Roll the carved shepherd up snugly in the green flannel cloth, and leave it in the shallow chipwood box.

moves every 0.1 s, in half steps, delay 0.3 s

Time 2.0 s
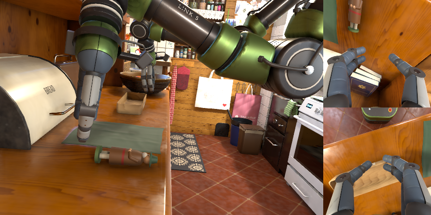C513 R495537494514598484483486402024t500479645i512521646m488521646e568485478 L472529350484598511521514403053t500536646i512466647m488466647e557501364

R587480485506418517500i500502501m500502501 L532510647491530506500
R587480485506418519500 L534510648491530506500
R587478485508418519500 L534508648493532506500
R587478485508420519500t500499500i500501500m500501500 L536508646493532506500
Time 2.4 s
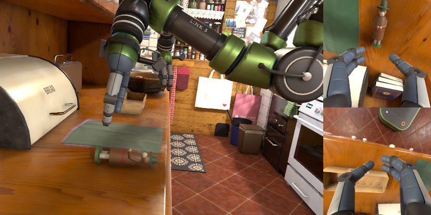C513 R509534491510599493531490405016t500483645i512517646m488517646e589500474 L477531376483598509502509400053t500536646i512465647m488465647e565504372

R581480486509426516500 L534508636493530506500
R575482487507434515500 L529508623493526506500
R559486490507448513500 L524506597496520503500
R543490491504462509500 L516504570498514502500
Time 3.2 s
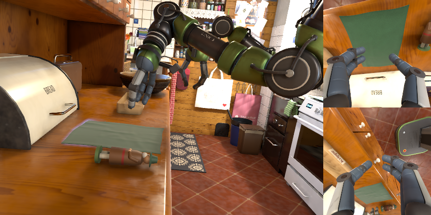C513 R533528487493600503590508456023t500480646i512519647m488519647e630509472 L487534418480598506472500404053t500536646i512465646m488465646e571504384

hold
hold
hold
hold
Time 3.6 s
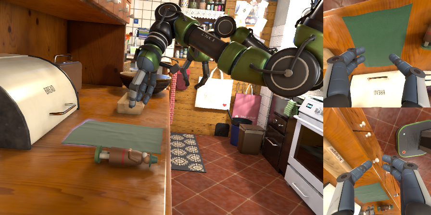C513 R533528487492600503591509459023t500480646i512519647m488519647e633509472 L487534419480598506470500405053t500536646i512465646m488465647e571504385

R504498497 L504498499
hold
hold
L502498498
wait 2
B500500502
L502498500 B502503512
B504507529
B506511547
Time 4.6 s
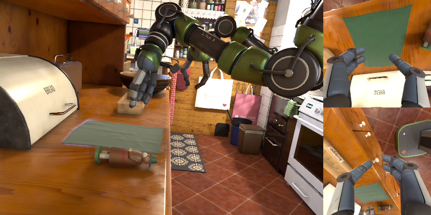C513 R534528487492600503591509459023t500480646i512519647m488519647e633509472 L487534419480598506470500405053t500536646i512465646m488465646e571504385

B507513559
B508514563
B508514559
B507511548
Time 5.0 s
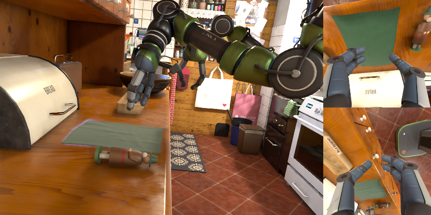C513 R527528478492600502594509466023t500480646i512519647m488519647e626509470 L485533407479598504477499403053t500536646i512465646m488465646e571504379

B504507532
R506498504
hold
hold
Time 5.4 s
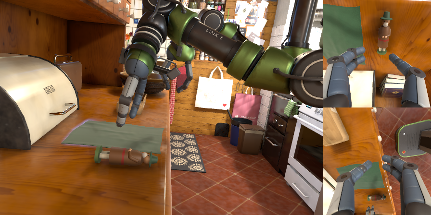C513 R512528454492600502598508482023t500480646i512519647m488519647e613509464 L483534377479598501494500400053t500536646i512465646m488465646e574504365

hold
hold
hold
hold
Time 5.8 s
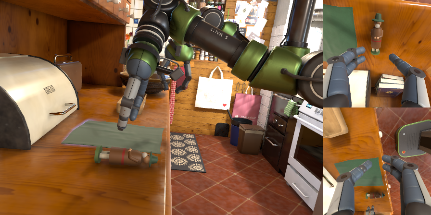C513 R512528452491600501598509484023t500480646i512519647m488519647e611509463 L484533374479598501496500400053t500536646i512465646m488465646e574504363

hold
hold
hold
hold
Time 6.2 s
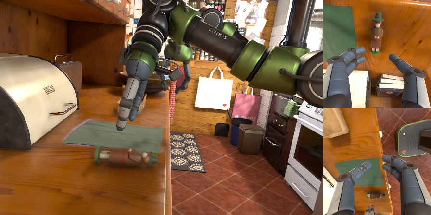C513 R511528451492600501598508484023t500480646i512519647m488519647e611509463 L484534374479598501496500400053t500536646i512465646m488465646e574504363

hold
L502510500500500498500
L504524502500500496500
L508546504501500492500
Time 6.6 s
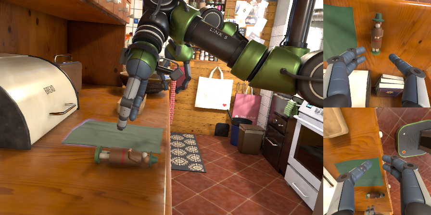C513 R512528452492600501598509484023t500480646i512519647m488519647e611509463 L484534374479598500496500400053t500536646i512465646m488465646e574504363

L510562505501500490500
L508570503501500492500
L506568502500500494500
L504560502
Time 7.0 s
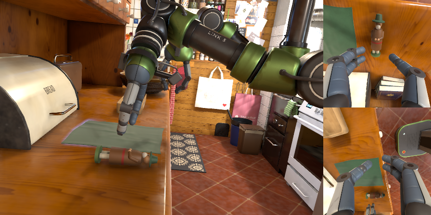C513 R512528451492600501598509484023t500480646i512519647m488519647e611509463 L484537374481598501496500400053t500536646i512465646m488465646e574504363

L504548500
L502534500
L502522500
L502512500
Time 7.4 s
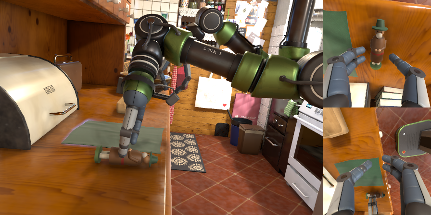C513 R512528451492600501598509484023t500480646i512519647m488519647e611509463 L485549375486599501496500400053t500536646i512465646m488465646e575504363

hold
hold
hold
Lt500496500i500504500m500504500
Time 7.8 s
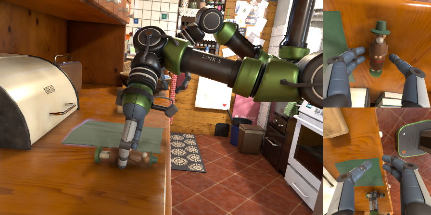C513 R512528451492600501598509484023t500480646i512519647m488519647e611509463 L485554375486599501496500400053t500536646i512465646m488465646e575504363

Lt500492500i500507500m500507500
Lt500491498i500506499m500506499
Lt500497500i500502500m500502500
Lt500496500i500505500m500505500
hold
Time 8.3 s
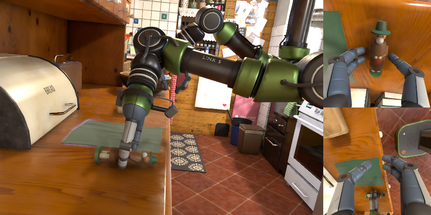C513 R512528451492600501598509484023t500480646i512519647m488519647e611509463 L485555375486599501496500400047t500533646i512468647m488468647e575504363

hold
Lt500492498i500505499m500505499
Lt500482494i500512497m500512497
Lt500478492i500516495m500516495
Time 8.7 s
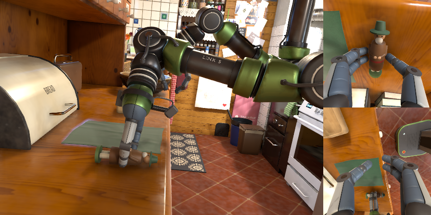C513 R512528451492600501598509484023t500480646i512519647m488519647e611509463 L485555375486599501496500400036t500527645i512473646m488473646e575504363

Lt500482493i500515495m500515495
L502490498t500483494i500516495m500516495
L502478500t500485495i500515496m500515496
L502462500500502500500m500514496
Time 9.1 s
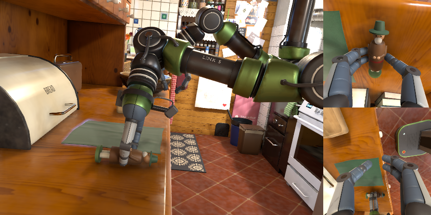C513 R512528451492600501598509484023t500480646i512519647m488519647e611509463 L485555375486599501496500400032t500524644i512474646m488474646e575504363

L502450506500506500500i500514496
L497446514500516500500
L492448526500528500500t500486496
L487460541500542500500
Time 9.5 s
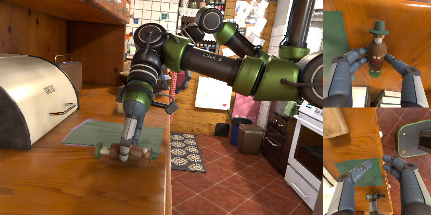C513 R512528451492600501598509484023t500480646i512519647m488519647e611509463 L485552375486599501496500400032t500524644i512474646m488474646e575504363

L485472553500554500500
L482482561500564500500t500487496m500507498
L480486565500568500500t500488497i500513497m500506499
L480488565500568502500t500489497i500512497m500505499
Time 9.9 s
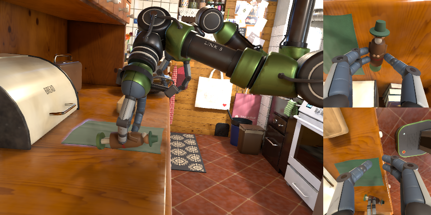C513 R512528451492600501598509484023t500480646i512519647m488519647e611509463 L484543379486599503482500402030t500524644i512474646m488478645e574504364

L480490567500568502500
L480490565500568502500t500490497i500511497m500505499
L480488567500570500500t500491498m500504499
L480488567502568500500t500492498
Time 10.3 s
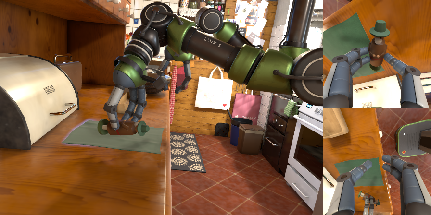C513 R512528451492600501598509484023t500480646i512519647m488519647e611509463 L480541390489599508445500416031t500524645i512474647m488478646e574503366

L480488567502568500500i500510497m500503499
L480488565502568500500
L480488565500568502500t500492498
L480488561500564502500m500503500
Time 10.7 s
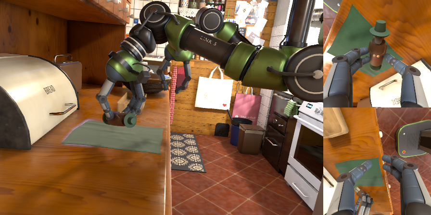C513 R512528451492600501598509484023t500480646i512519647m488519647e611509463 L477539402493599511416500446031t500524645i512474647m488478646e571502368

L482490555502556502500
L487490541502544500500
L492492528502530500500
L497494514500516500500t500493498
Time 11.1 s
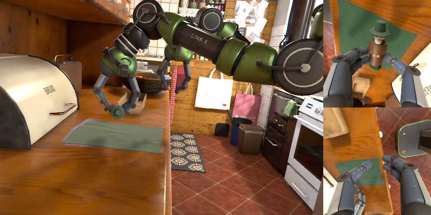C513 R512528451492600501598509484023t500480646i512519647m488519647e611509463 L473537413498599513401500483031t500524645i512474646m488477646e567500371

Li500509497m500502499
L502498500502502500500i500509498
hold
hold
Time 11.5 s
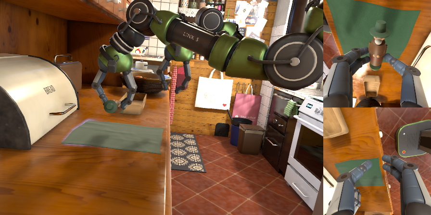C513 R511528452492600501598509484023t500480646i512519647m488519647e611509463 L471536419501599513400500504031t500524645i512474646m488477646e564498372

Lt500492498i500510497m500504499
L502500500t500491498i500511497
L502506500
L504518500
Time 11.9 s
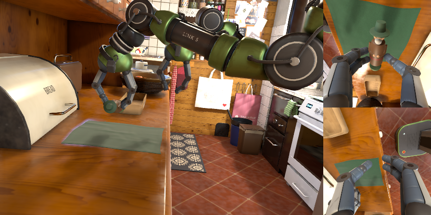C513 R512528452492600501598509484023t500480646i512519647m488519647e611509463 L471536420501599514400500506031t500524645i512474647m488477646e564498372

L504536500500502500500t500492498
L506550500
L506562500t500493498i500510497m500503500
L506562500500502502500
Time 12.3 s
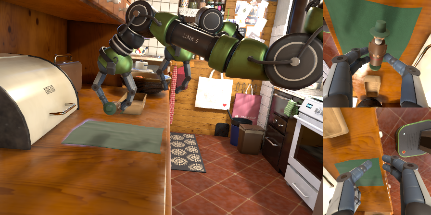C513 R512528452492600501598509484023t500480646i512519647m488519647e611509463 L471538420501599514400500505031t500524645i512474646m488477646e564498372

L504554500m500502500
L504542500i500509498
L502526500500500500500t500494499
L504520498i500503501m500503500
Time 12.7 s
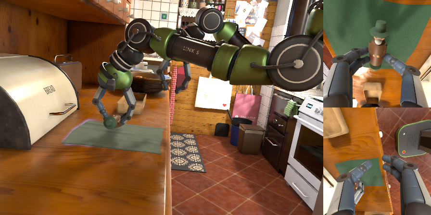C513 R512528452492600501598509484023t500480646i512519647m488519647e611509463 L471549420501599514400500507031t500524645i512474646m488477646e565499372

L502520498t500497500i500502501
Lt500497500m500503500
Lt500498500m500503500
hold
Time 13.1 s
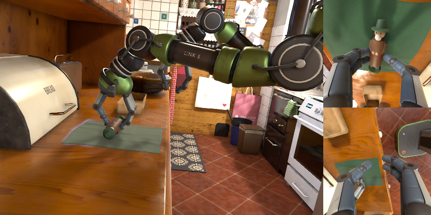C513 R512528451491600501598509484023t500480646i512519647m488519647e611509463 L472552420500599514400499507029t500523645i512476646m488476646e565499372

hold
Lt500498499i500504499m500503499
Lt500499500i500502500m500501500
Lt500501500i500499500m500499500
Lt500501500i500498500m500498500
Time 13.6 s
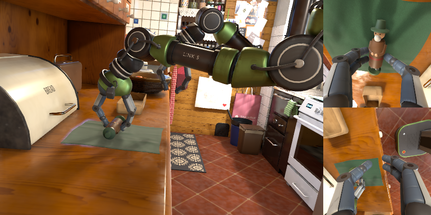C513 R512528452492600501598509484023t500480646i512519647m488519647e611509463 L471552420501599514400500507032t500524645i512474647m488474647e565499372

Lt500502500i500497500m500497500
Lt500503500i500496500m500497500
Lt500509500i500493500m500494500
Li500496500
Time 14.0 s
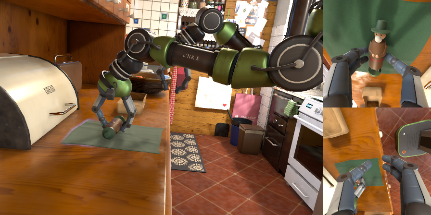C513 R511528452492600501598509484023t500480646i512519647m488519647e611509463 L471554420501599514400500507037t500527645i512472647m488472647e565499372

Lt500505500
hold
hold
R500502496 L502492500
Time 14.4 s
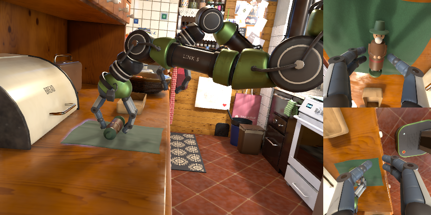C513 R512528452492600501598509484023t500480646i512519647m488519647e611509463 L471554420501599514400500507049t500533645i512467647m488467647e566499372

R501506492500498498500 L502484500
R497512486 L502470500
R495516482500496496500 L504460498
R492522475498496494500 L514452495498500500500
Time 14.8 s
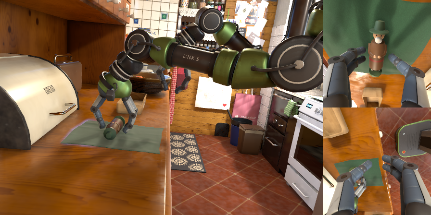C513 R511528451492600501598508484023t500480646i512519647m488519647e611509463 L471553420501599514400500507051t500535645i512466647m488466647e566499372

R490526471499494492500 L529452490496500500500
R490530467499494492500 L549460483492500497500
R490530465501494492500 L570472474490500497500
R490530465500494494500 L588484467488500497500
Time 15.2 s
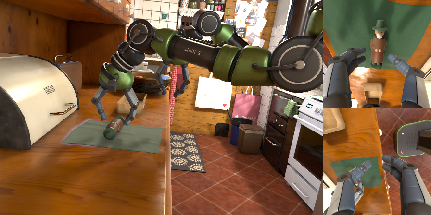C513 R510531448495600501599505486023t500480646i512519647m488519647e609509463 L473547420501599514400500507051t500535645i512466647m488466647e566499371

R490528467498494494500 L598492464486500497500
R492528469498494494500 L596496466486500497500
R492524473498496494500 L586498469488500497500
R493518480500496496500 L568498476490500497500
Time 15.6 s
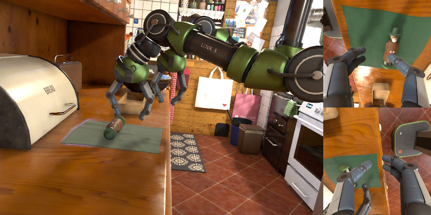C513 R508537442499600501599501490023t500480646i512519647m488519647e606509462 L484542415502600508400501507051t500535645i512466647m488466647e574503369

R495512486500498496500 L547498483
L527498492496500498500
hold
R502500500
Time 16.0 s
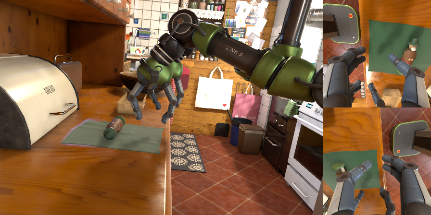C513 R507541438503600500600497493023t500480646i512519647m488519647e602509461 L498542410503600501400503507051t500535645i512466647m488466647e585507364

hold
hold
R498504496 L500506496t500493500i500508500m500508500
R493510492 L499512492t500488500i500512500m500512500
R483520483 L497524486t500488500i500512500m500512500
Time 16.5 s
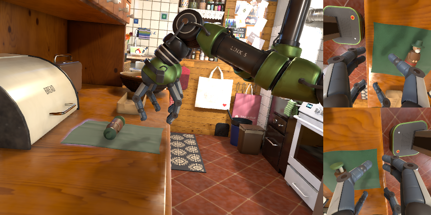C513 R506542438504600500600496493023t500480646i512519647m488519647e601509460 L501542410504600500400504507051t500535645i512466647m488466647e587507363

R477528479 L495534482t500496499i500503499m500503499
R474540474 L493544480500502500500t500486496i500511497m500511497
R473546476 L493548480t500497499i500503499m500503499
R479548481498500500500 L497548484t500488496i500510498m500510498
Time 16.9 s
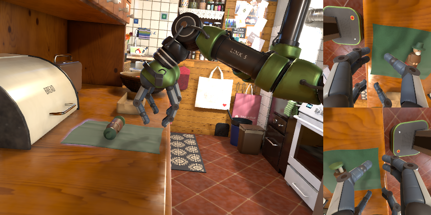C513 R504544436504600500600496493023t500480646i512519647m488519647e600509460 L500544408504600500400504507029t500524645i512477647m488477647e587507363

R487544485 L499542490500500500500t500504502i500498502m500499502
R495538492 L500534496t500495500i500503500m500503500
R498530496500500500500 L502526498t500506503i500496502m500496502
R500520500 L502516500i500497501
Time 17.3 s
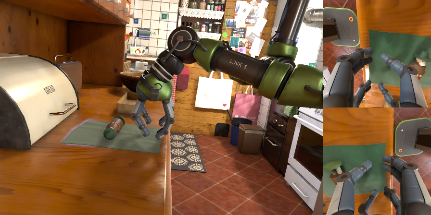C513 R500552432504600500600496493023t500480646i512519647m488519647e596508458 L499553405504600500400504508013t500514642i512484645m488484645e588508361

L502510500m500497501
R504508500t500499500 Lt500504501
Lt500505501
Lt500506501
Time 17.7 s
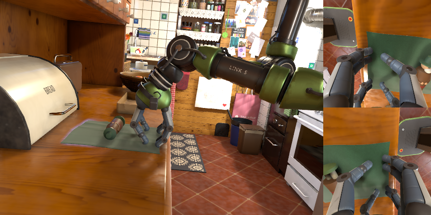C513 R499557431504600500600496493022t500480645i512519647m488519647e596508458 L499557405504600500400504507018t500517644i512482647m488481647e589508361

Lt500506502
Rt500498501 Lt500507502m500498500
Rt500502501i500496500m500496500 Lt500501502i500503500m500503500
R502506500t500503501i500495500m500495500 Lt500499501i500504500m500504500
Rt500504501i500495500m500495500 L498506500t500498501i500505500
R498506502t500504500i500495500m500495500 L496506500t500497501i500505500m500505500
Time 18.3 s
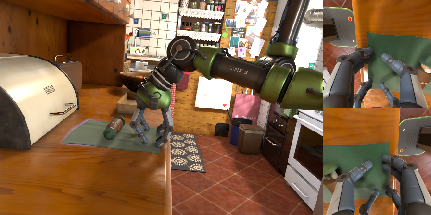C513 R499557431504600500600496493022t500480645i512519647m488519647e596508458 L499557405504600500400504507019t500518644i512482646m488481646e589508361

R496506502t500505500i500495500m500495500 L494506500t500497501i500505500m500504500
R494506502i500495500m500495500 L492506499t500497501i500504500m500504500
R492506501t500504501i500495500m500495500 L490506499t500497501i500505500m500505500
R490506501t500504501i500495500m500495500 L490506499t500497501i500504500
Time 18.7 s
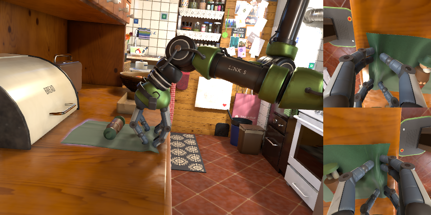C513 R498557431504600500600496493012t500485645i512513647m488513647e595508458 L498557405503600500400503507010t500514645i512487646m488486646e588508361

R490506501t500504501i500495500m500495500 L490506499t500497501i500504500m500504500
R492506501t500504500i500495500m500495500 L492504499t500497501i500504500m500504500
Rt500504500i500495500m500495500 L494504500t500497501i500504500m500504500
R498506502t500505500i500494500m500499500 Lt500496501i500505500m500505500
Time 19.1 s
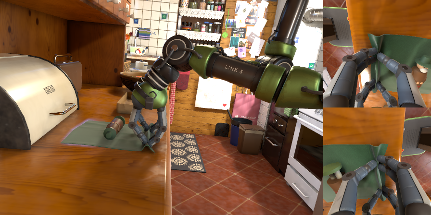C513 R496557431504600500600496493000t500491645i512508647m488508647e593508457 L496557405504600500400504507000t500507644i512492646m488491646e586507362

Rt500501500i500496499m500498499 Lt500495500i500501500m500506500
Rt500509496i500492496m500491496 Lt500500499i500501499m500507499
Rt500516491i500485493m500484493 Lt500494497i500507497m500506497
R506504502t500522487i500481490m500480490 L506506498t500486493i500514494m500512494
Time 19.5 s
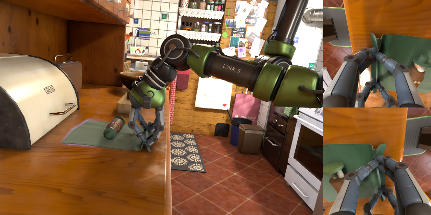C513 R495556431504600500600496493000t500494646i512506648m488507648e592508457 L495556405504600500400504507000t500505646i512492648m488492648e585507362

R510498503500500502500 L510500499t500478488i500519491m500517491
R520490501m500481491 L520492497500500502500t500477487i500520491m500519491
R528480500502500504500 L528482498500500504500
R532474500502500506500 L532474496500500506500
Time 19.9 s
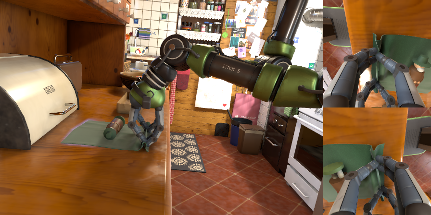C513 R495557431504600500600496493000t500495645i512505647m488506647e592508457 L495556405504600500400504507000t500505646i512492647m488494647e585507362

R534472500 L532470496500500506500m500518491
R528476500500500504500 L526476496
R520484501500500502500 L520484497500500502500
R510490501
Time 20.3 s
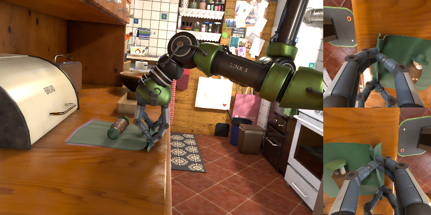C513 R499554431501600500600499493000t500495645i512505647m488506647e596508458 L499554405502600500400502507000t500504645i512494647m488494647e589508361

R504496502
L502498498
hold
hold
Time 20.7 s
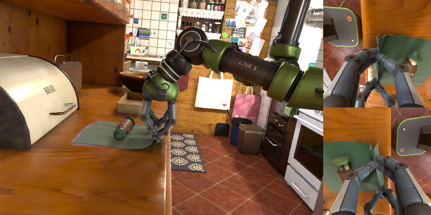C513 R502551431500600500600500493000t500495645i512505647m488506647e600509459 L502551405500600500400500507000t500504645i512494647m488494647e592508359

R514500501 L512498497
R526500500 L526500498
R548500499 L546500495
R566498496 L565500494
